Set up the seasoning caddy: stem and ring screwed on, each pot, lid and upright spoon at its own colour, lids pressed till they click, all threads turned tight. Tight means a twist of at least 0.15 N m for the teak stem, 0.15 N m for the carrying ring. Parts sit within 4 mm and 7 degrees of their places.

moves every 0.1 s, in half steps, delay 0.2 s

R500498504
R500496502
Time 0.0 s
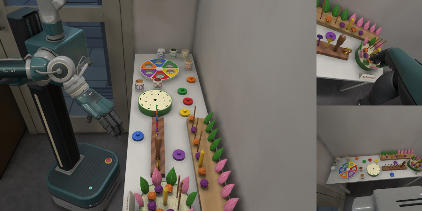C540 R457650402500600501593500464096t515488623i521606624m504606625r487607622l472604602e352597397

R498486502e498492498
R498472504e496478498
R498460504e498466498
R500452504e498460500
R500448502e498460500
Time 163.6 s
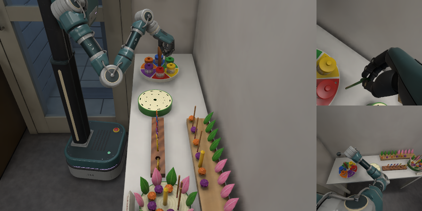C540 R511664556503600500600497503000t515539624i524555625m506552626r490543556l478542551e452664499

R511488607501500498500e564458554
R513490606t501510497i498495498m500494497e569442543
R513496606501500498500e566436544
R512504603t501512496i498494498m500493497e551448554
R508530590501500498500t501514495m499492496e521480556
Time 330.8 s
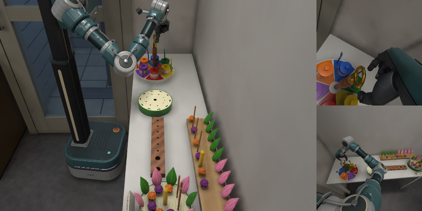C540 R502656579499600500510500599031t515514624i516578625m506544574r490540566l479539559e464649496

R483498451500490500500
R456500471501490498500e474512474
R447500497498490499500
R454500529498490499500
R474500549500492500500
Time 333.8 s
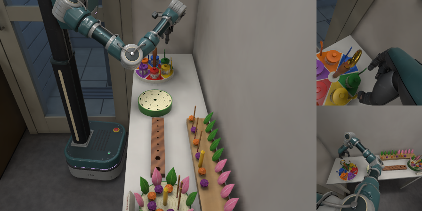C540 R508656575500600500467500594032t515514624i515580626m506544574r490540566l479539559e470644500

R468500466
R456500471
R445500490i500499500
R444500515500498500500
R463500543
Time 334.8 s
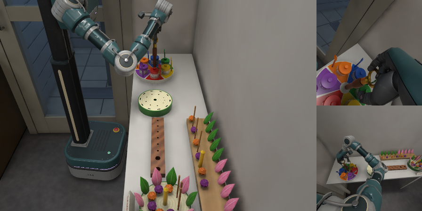C540 R495656576499600500466500594031t515514624i516578626m506544574r490540566l479539559e467647498

R522498452
R495498446i499499499
R464500458i500496499
R447500481i501495500
R442500515i502497500
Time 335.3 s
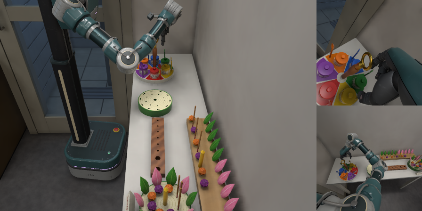C540 R502656567500600500465500594034t515514624i514583625m506544574r490540566l479539559e464646492

R456500544498498499500
R485502560i501501500
R517502557500498500500i500503501
R544500535
R554500507500498500500i499503501
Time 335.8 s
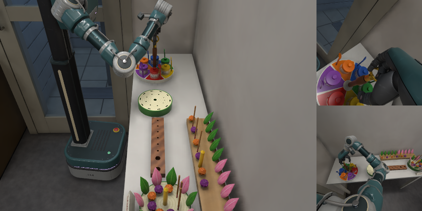C540 R492656572500600500465500594031t515514624i516576625m506544574r490540566l479539559e464648494

R546500476i499503500
R527500456
R496498447i499499500
R470498454
R448500479500498500500i500495500
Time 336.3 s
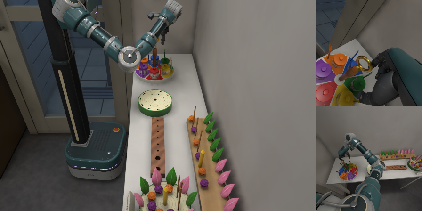C540 R503656570500600500463500593034t515514624i515584625m506544574r490540566l479539559e466645495

R441502510i501497500
R455500541i501499500
R482500557
R513500558i501502500
R538500540500498500500i500503500
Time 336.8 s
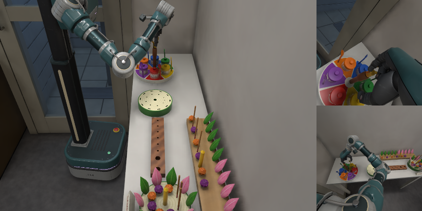C540 R492656570500600500463500593031t515514624i515576625m506544574r490540566l479539559e464648494

R551500510
R551500483i499504500
R531500459i499503500
R505500447
R472500452498498499500i500498500
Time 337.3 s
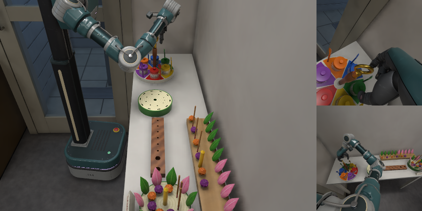C540 R502656575499600500462500592033t515514624i515581626m506544574r490540566l479539559e468645499

R452498472i501495500
R441500504
R448500535500498500500i501499500
R478502556
R508502560
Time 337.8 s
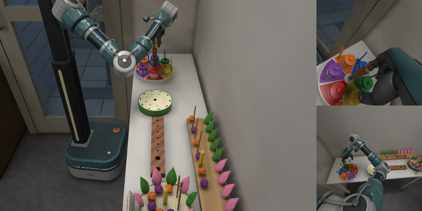C540 R496656565500600500461500592032t515514624i515578625m506544574r490540566l479539559e463647491

R535500543i500502500
R549500518500498500500i499503500
R546498484
R532498468
R515498475i499500500
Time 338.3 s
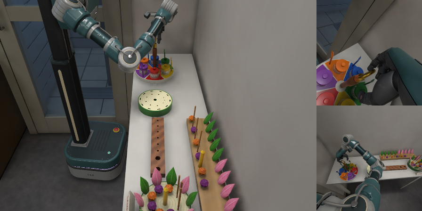C540 R499657576499600500460500592031t515514624i516578625m506544574r490540566l479539559e468646499

R502500492
Ri500497500
Ri500496500
R497500495i500495500
R491500474
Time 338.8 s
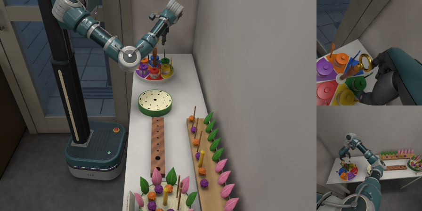C540 R503657572499600500460500591034t515514624i514583625m506544574r490540566l479539559e468644498

R478500460i501495500e481494457
R459500469500498500500e477492450
R444500492i503495500
R449500527i502499500
R471500552i501501500
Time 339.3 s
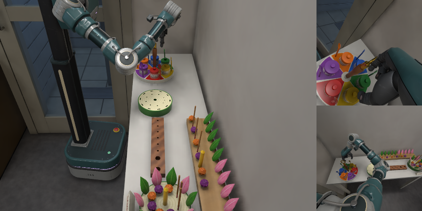C540 R498657565500600500459500591031t515514624i515576625m506544574r490540566l479539559e464644489

R503500561i499504500
R532500549500498500500i499504500
R550500521500498500500i499503500
R551500490
R536500462
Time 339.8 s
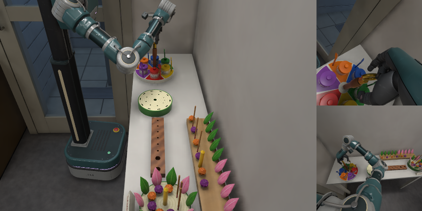C540 R497657576500600500458500591031t515514624i515578625m506544574r490540566l479539559e469643497

R515498448
R483498449i500496500
R458500465500498500500
R441502494i501496500
R443500525
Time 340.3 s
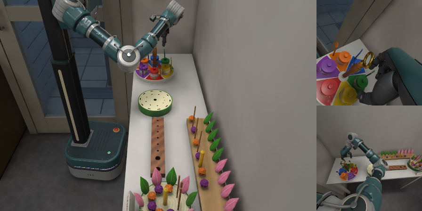C540 R503657567500600500458500591033t515514624i514582625m506544574r490540566l479539559e467642492

R467500551498498499500
R498500560
R529502550500498500500i500504501
R548502528i500504501
R553500496i500505500
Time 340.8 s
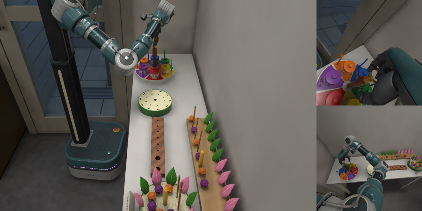C540 R493657573500600500457500590030t515514624i516575625m506544574r490540566l479539559e466645494

R542498470i499504500
R515498454501500498500
R492500454i498498500
R487500471i499495500
R491500487i501494500
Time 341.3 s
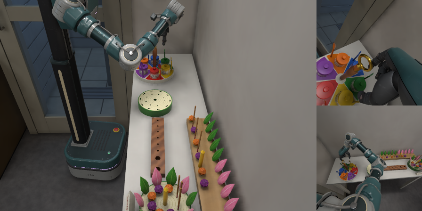C540 R503657570500600500456499590035t515514624i514585625m506544574r490540566l479539559e468642494

Ri502496500
Ri502497500
Ri502497500
hold
R494500500
